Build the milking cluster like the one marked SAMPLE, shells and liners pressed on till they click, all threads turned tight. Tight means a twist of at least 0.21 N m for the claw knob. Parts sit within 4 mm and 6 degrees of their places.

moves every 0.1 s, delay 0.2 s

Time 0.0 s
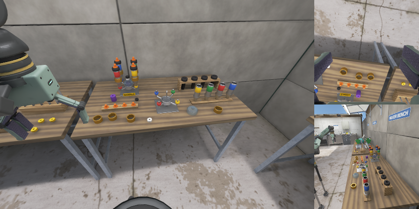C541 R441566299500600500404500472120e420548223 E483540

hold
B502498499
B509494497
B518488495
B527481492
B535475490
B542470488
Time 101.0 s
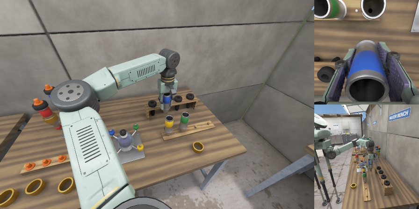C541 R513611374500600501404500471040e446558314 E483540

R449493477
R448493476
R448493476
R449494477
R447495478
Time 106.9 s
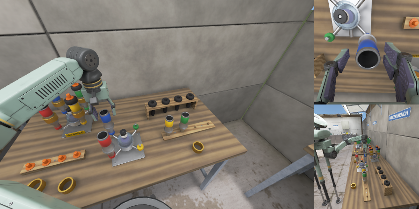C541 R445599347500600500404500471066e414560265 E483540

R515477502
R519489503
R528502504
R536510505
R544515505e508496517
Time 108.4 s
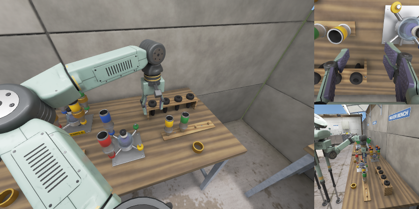C541 R501599354499600500404499471066e433551297 E483540

R527516503
R516513502
R508510501
R503505500
hold
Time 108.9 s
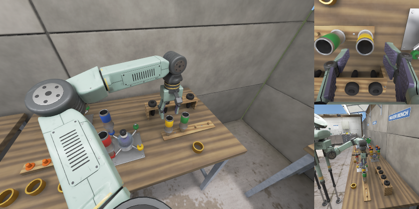C541 R519609356499600500404499471066e443555309 E483540

R500500500
hold
R499501500
R499504499
R499510499
R500518499
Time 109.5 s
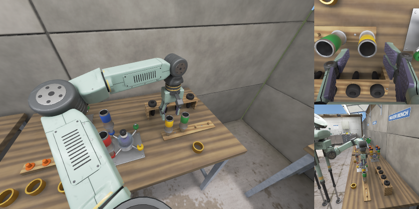C541 R520610356500600500404500471066e443555309 E483540

R500525499
R500531500
R500532500
R500528500
R500524500
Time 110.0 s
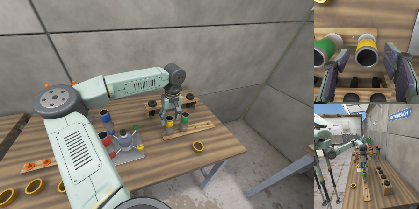C541 R519621356500600500404500471066e441560310 E483540

R500519500
R500515500
R500510500
R500505500
R500502500
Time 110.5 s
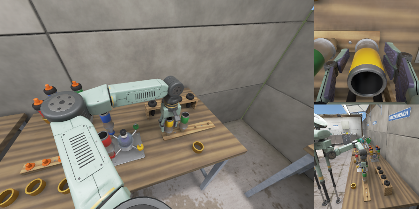C541 R519632356500600500404500471066e441566312 E483540

hold
hold
R500500500500500500465
hold
hold
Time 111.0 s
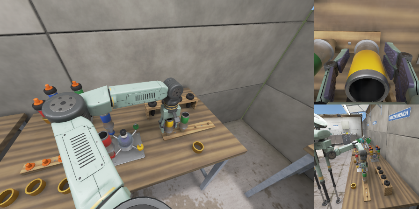C541 R519635356500600500404500471066e441566312 E483540

hold
hold
hold
hold
hold
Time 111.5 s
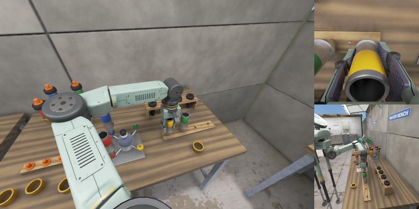C541 R519635356500600500404500471041e441566312 E483540

hold
hold
hold
R500496500
R500489500
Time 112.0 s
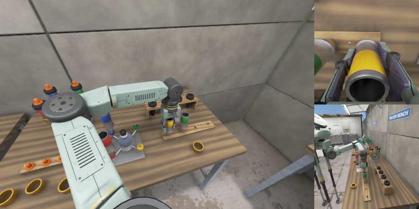C541 R519635356500600500404500471040e441566312 E483540

R500480500
R499474499
R493472494
R485473487
R475474479
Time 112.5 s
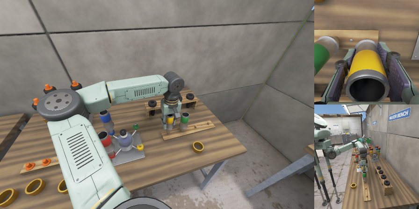C541 R519626355500600500404500471040e441563311 E483540

R466475472
R462477468
R461479467
R461481467
R461484467
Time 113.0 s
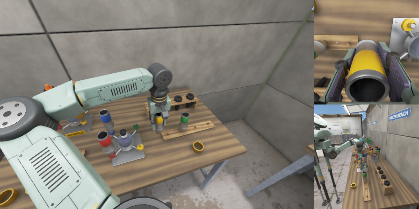C541 R504613342500600501404500471040e429558296 E483540

R466489471
R471494476
R480500484
R489505491
R496505496
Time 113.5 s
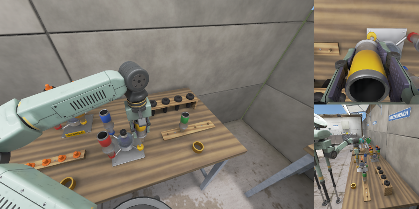C541 R486607327500600500404500471040e417559273 E483540

hold
R499500500
hold
hold
R500502500e500499499
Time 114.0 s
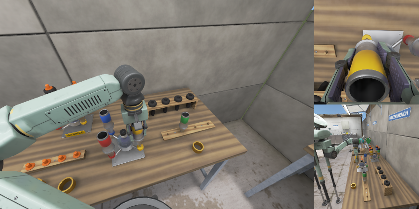C541 R484609326500600500404500471040e415561269 E483540

R500506500e499500498
R500508500
R500509500
R500510500
R500511500
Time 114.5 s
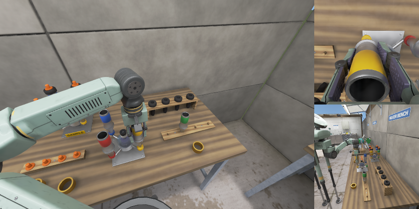C541 R484611326500600500404500471040e415561269 E483540

R500511500
R500510500
R500509500
R500513500
R500516500
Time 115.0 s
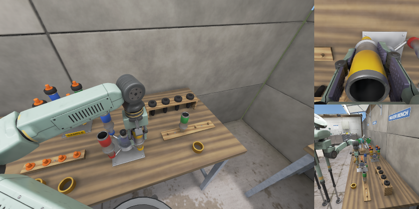C541 R484616326500600500404500471040e414564269 E483540

R500517500
R499517500
hold
R499514500
R499509500
R499504500
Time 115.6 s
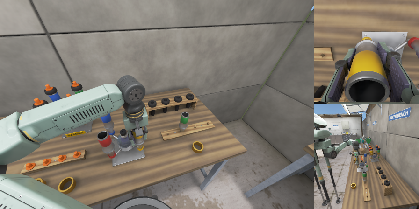C541 R484617327500600500404500471040e414564270 E483540

R499500500
R499498500
hold
hold
R500499500
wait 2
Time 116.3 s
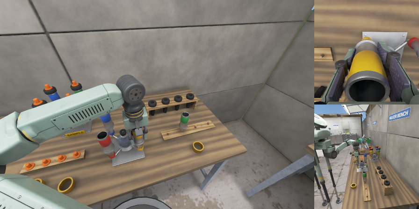C541 R484616326500600500404500471040e414564269 E483540

hold
R500500500500500500526
hold
hold
hold
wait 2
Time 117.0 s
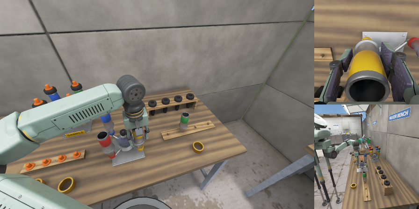C541 R484616326500600500404500471058e414564269 E483540

R500499500
R499493500
R499485500
R500472501
R501461502
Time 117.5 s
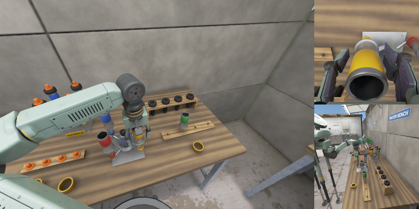C541 R484614326500600500404500471067e414564269 E483540

R502453504
R502454506
R504461510
R507472513
R511487518e511488516
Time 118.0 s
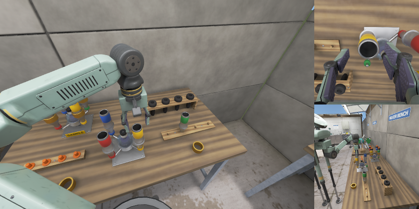C541 R484593328500600500404500471066e417555270 E483540

R515498523e513491521
R524505529e517493530
R533508533e522494538
R541509532e527493541
R545509527e529496540
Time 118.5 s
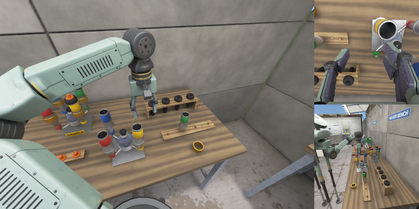C541 R493589340500600499404500471066e425548281 E483540

R549509523e529508544
R550510519501500499500e530512542
R549513517e532508536
R549515516
R546518517
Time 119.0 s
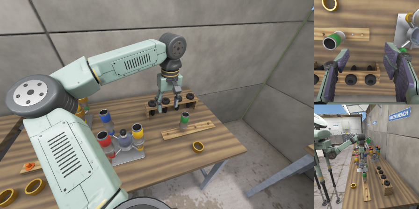C541 R518594353500600499404500471066e441549304 E483540

R542522517
R532525514
R522525511
R511520506
R504514502
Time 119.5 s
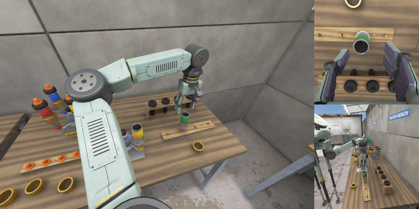C541 R539605361500600499404500471066e458553319 E483540

R501507500
R500502500
hold
hold
R500504501
R500510501
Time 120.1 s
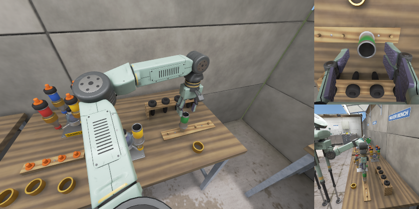C541 R541610362500600500404500471066e460556321 E483540

R500519500
R499526500
R499531500
R500532500
R500529500
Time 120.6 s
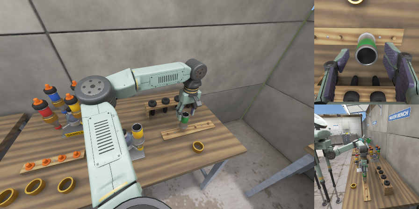C541 R541619362500600500404500471066e460559322 E483540

R500525500
R500519500
R500514500
R500510500
R500506500
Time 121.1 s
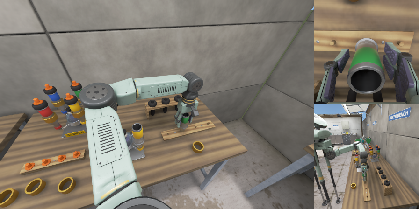C541 R541632362500600500404500471067e459566324 E483540

hold
hold
hold
R500500500500500500465
hold
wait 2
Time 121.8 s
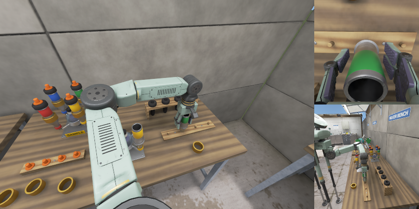C541 R541634362500600500404500471066e459567324 E483540

hold
hold
hold
hold
hold
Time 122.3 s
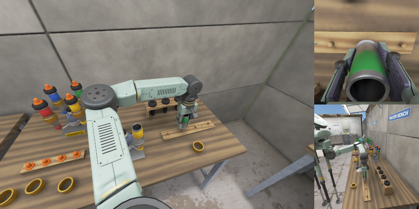C541 R541634362500600500404500471041e459567324 E483540

hold
R500496500
R500490500
R500482500
R500476500
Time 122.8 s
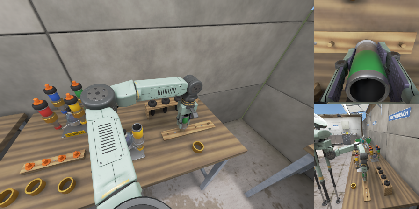C541 R541634362500600500404500471040e459567324 E483540

R494474500
R485477499
R472480498
R461480496
R453481496
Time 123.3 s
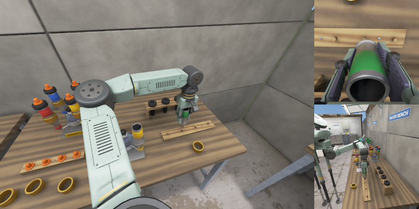C541 R538623362500600500404500471040e457562322 E483540

R450483495500501501500
R449484495
R448485495
R449486496
R448487496e474497468
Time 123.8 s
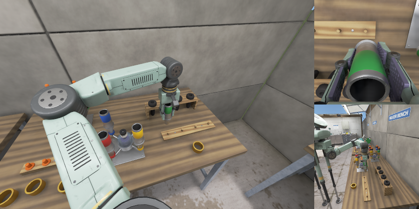C541 R514613360500600501404501472040e440559308 E483540

R449489495e477496468
R450490495e479500470
R454493496e482503474
R461498497e486504479
R474502498
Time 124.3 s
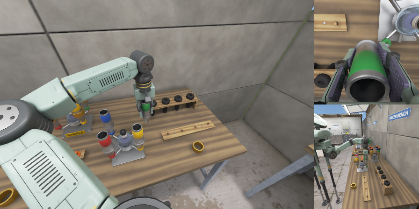C541 R487607357500600501404500472040e426558292 E483540

R486505499
R493504499
hold
R500500500
hold
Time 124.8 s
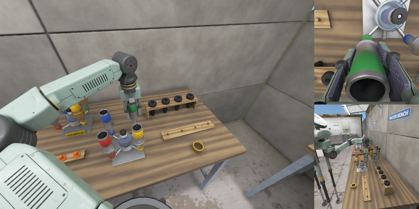C541 R475608356500600500404500472040e421561284 E483540

hold
hold
R500503500
R500507500
R500509500
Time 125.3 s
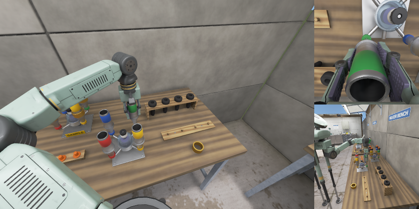C541 R475609356500600500404500472040e421561284 E483540

R500510500
R501511500
R500511500
R500510500
R500510500
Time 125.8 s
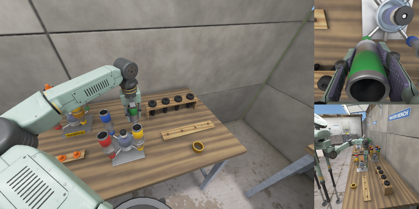C541 R475614356500600500404500472040e420563285 E483540

R500510500
R500514500
R500516500
R500517500
hold
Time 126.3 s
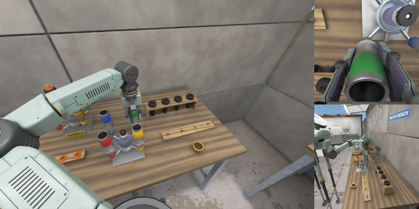C541 R475617357500600501404500472041e420565285 E483540

R499516500
R499512500
R499506500
R500502500
R500498500
R500497500
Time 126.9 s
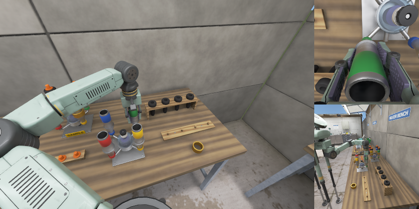C541 R475617357500600501404500472040e420565285 E483540

hold
hold
R500499500
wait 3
R500500500500500500538
hold
hold
